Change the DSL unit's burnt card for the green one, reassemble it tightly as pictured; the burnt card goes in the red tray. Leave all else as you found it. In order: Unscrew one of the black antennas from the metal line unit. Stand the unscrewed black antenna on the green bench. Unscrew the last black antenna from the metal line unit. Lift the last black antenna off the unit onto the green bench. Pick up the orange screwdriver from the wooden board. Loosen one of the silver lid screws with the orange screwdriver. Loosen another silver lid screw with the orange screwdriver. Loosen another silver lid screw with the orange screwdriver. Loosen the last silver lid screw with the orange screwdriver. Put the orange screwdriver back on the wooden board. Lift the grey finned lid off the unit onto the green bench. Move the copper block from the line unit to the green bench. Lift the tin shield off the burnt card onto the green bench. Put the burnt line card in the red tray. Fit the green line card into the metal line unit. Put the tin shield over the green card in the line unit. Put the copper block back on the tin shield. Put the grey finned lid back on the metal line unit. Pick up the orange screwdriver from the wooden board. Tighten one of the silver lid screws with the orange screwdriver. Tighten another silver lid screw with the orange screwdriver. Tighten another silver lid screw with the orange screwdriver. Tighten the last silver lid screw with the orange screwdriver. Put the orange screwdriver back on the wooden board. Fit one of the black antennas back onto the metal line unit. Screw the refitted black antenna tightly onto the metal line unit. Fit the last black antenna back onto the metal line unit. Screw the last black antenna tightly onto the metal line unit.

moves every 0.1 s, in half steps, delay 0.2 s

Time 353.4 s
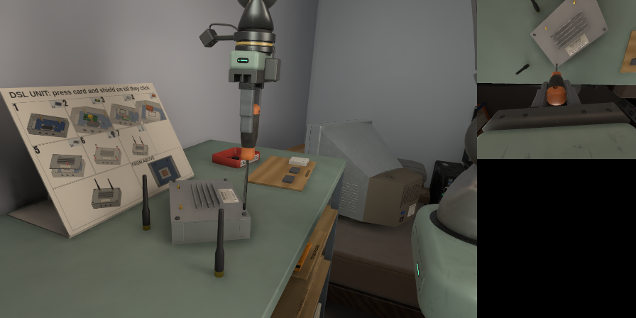C516 R507527391500600500522500598031e590431386

R500500503500382500500
R501500501500382500500
R499500501500382500500
R499500501500384500500
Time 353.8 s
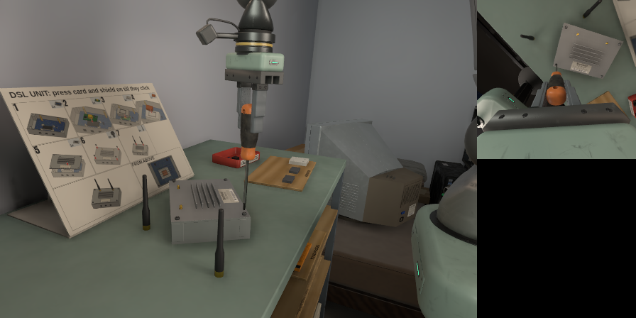C516 R508527391500600500437500578031e590431387

R499500501500384500500e499502517
R499500501500382500500
R497500503500382500500
R497500497500390500500
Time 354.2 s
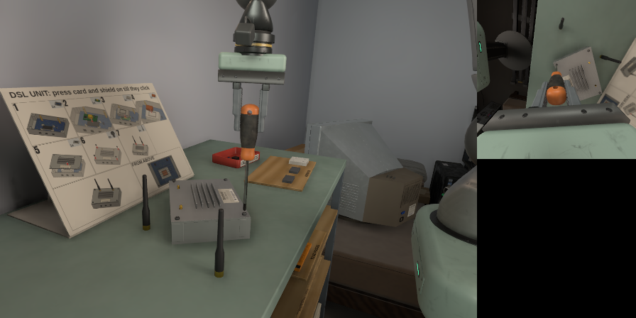C516 R507527392500600500400500500031e590431389

R499500499500432500500
hold
R500500500499496501500
hold
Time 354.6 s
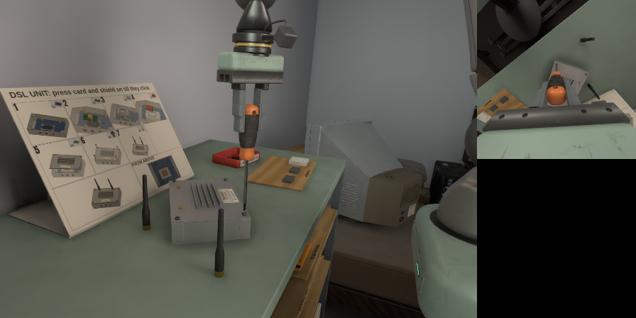C516 R507527392500600500420500440031e590432392

R500500500500500500500
hold
R500508500
R501516501500508500500
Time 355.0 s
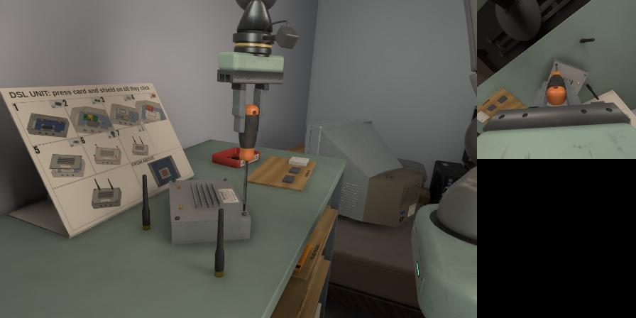C516 R507527392500600500420500439031e590432392

R501512501500548500500
R501506499500592500500
R501506499500612500500
R501506499500614500500
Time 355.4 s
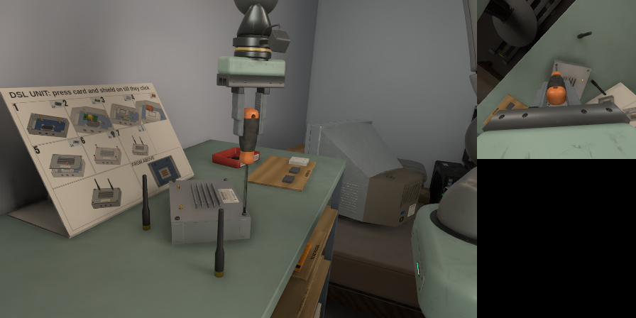C516 R507529392500600500412500453031e589432392

R501506499500614500500
R501506499500616500500
R501506499500616500500
R501506499500616500500
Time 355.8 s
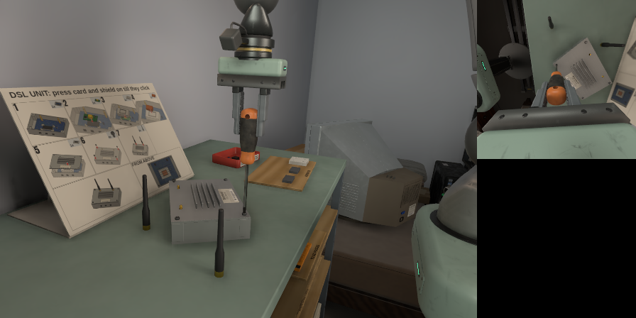C516 R507529391500600501411500545031e589431389

R500506497500616500500
R500506497500616500500
R499506499500616500500
R499506499499616501500
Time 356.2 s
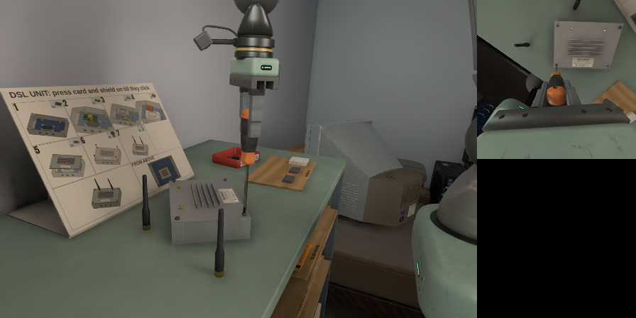C516 R508529391501600500477500597031e589431387

R499506499501616501500
R499506499501616501500
R497506500500616500500
R499506501500616500500
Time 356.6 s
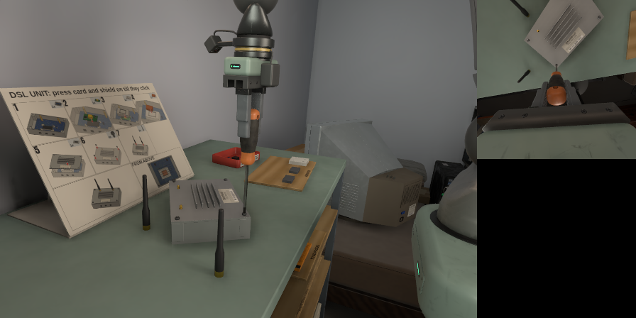C516 R507529391501600500551500586031e588431385

R499506501501616501500
R499506501501614501500
R499506501500614500500
R499506501500616500500
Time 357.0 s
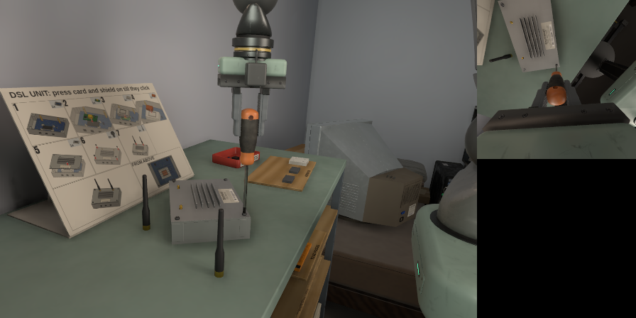C516 R507529390500600500600500505031e588431384

R499504501500616500500
R499500501500602500500
R500492500500534500500
R500484500500458500500
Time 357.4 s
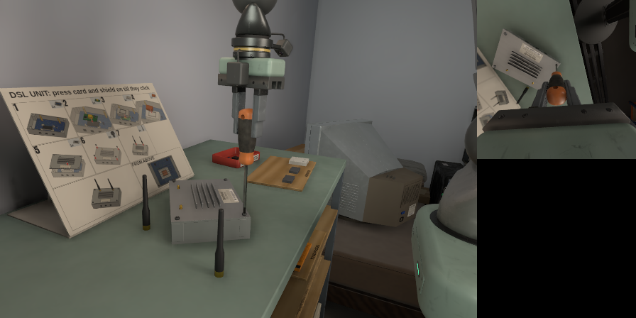C516 R506529391500600499570500428031e588431382

R501486499500412500500
R501496499500390500500
R501500499500384500500
R503500500500384500500e502500511
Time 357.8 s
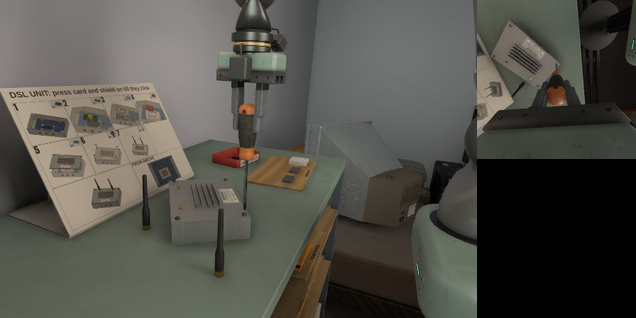C516 R507527391500600499590500457031e589431382

R503500500500382500500
R501500501500382500500
R501500499500382500500
R501500501500384500500
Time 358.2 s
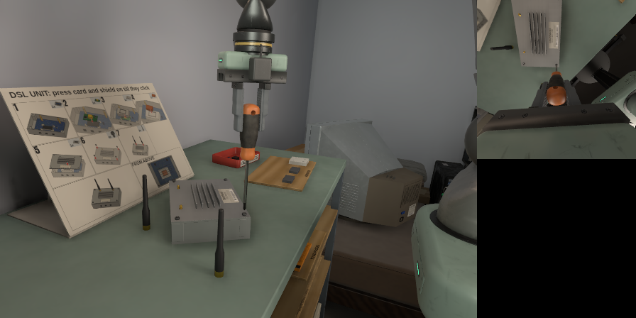C516 R507527391500600500590500544031e589431384

R501500501500384500500
R501500501500382500500
R501500501500382500500
R500500503500382500500
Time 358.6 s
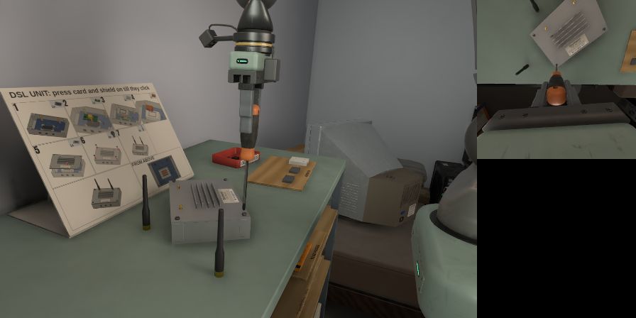C516 R507527391500600500533500594031e590431385

R500502503500382500500
R500500503500382500500
R500500503500382500500
R499500501500382500500
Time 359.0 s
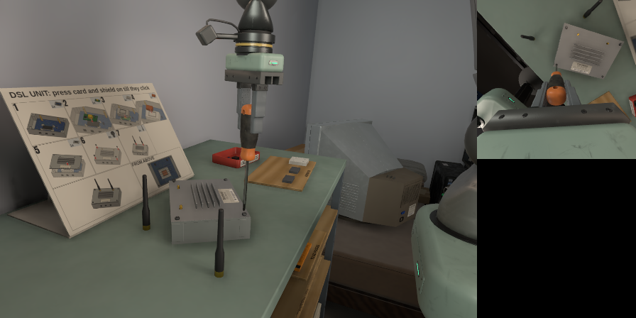C516 R508527391500600500437500578031e590431386

R497500500501382501500
R499500501501384501500
R499500501500382500500e501504518
R497500500500390500500
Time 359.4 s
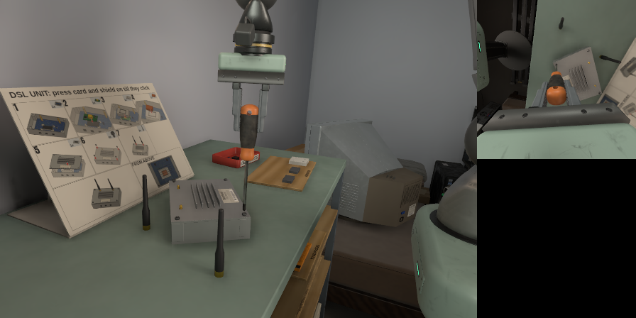C516 R507527392500600500400500499031e590431388

R499500501500432500500
hold
R500500500
R500500500500500500500
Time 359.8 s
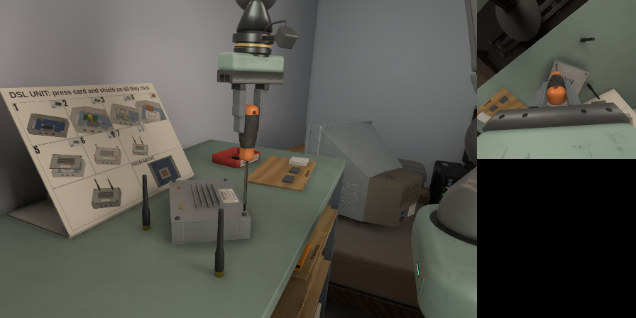C516 R507527392500600500420500440031e590432391

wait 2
R500508500
R501516499500508500500
R500514500500548500500
R501506501500592500500
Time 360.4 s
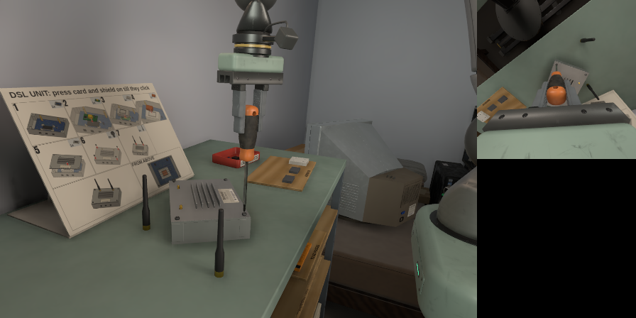C516 R507527392500600500420500440031e589432391

R503506500500610500500
R503506500500614500500
R501506499500616500500
R501506499500616500500
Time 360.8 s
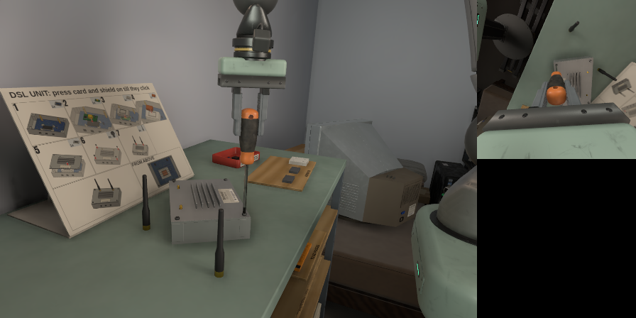C516 R507529392500600500400500492031e589432390

R501506499500616500500
R500506497500616500500
R500506497500614500500
R500506497501614501500
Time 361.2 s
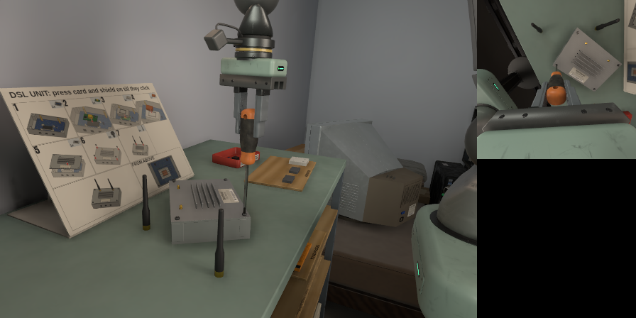C516 R508529391500600500430500572031e589431387

R500506497501616501500
R499506499500616500500
R497506500500616500500
R499506499500616500500
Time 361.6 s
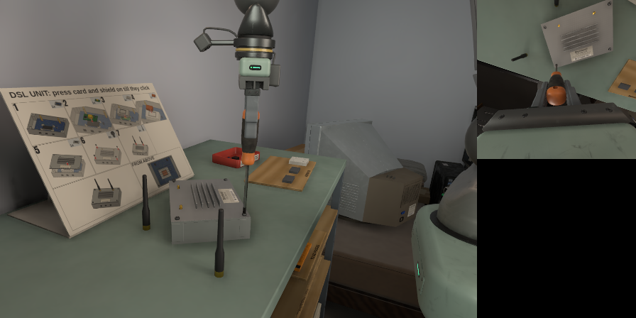C516 R508529391500600500510500600031e589431385

R499506499501616501500
R500506500501612501500
R499506501500586500500
R500500500500500500500
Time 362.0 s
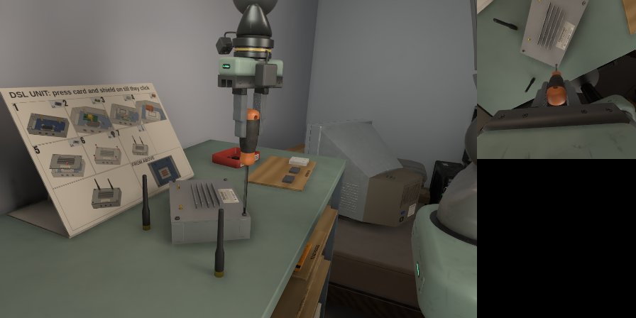C516 R507529390501600500575500566031e588431384

hold
hold
hold
hold
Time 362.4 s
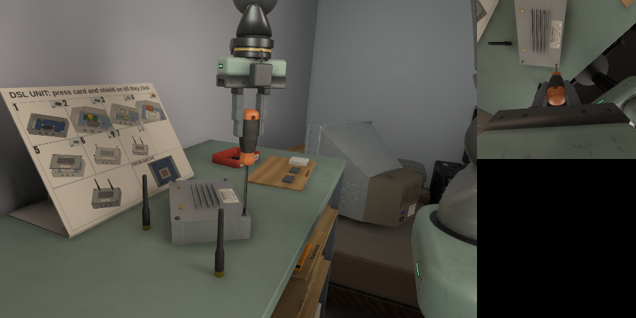C516 R507529390500600500592500540031e588431383

R500498500
R500494500500494500500
R500488500500488500500
R500490500500490500500
hold
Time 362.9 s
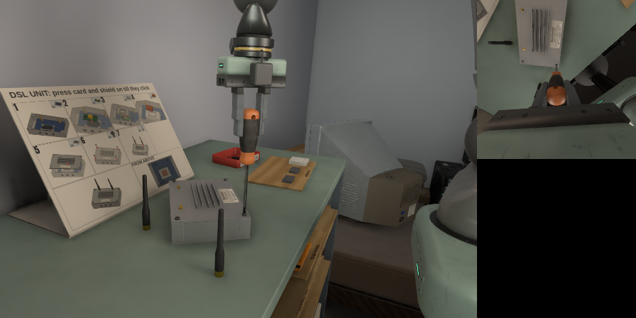C516 R507528390500600500591500542031e589431383

R499500501
hold
R499496501500498500500
R497478503500488500500
R494462508500472500500
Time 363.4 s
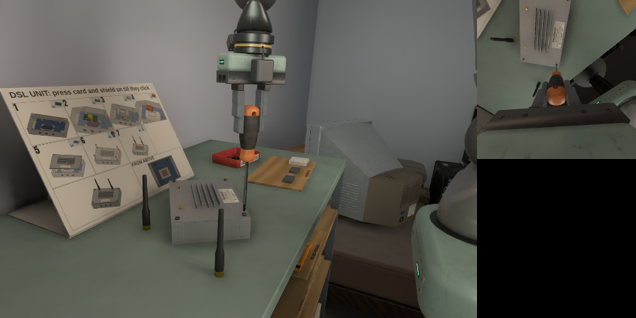C516 R507527391500600500589500546031e589431383

R481468520500442500500
R469484534500414500500
R460494542500402500500
R459498544500398500500
